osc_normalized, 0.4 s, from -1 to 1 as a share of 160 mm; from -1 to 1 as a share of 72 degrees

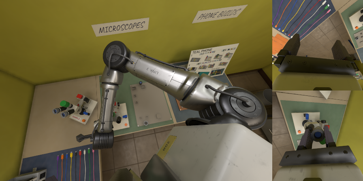R 358 56 1061, 50 -8 -86, 78 -38 50, 36. L 325 375 1142, 0 0 -100, 0 -100 0, 94. Base. Head -50 69. Camera 196 -43 1645, 23 -28 -93, -77 -64 0

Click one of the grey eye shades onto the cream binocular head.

[-0.182, 0.068, -0.112, -0.015, -0.020, 0.021, 0.99, 0.000, 0.000, 0.000, 0.000, 0.000, 0.000, -1.00, 0.000, 0.000, 0.000, 0.000, 0.000]
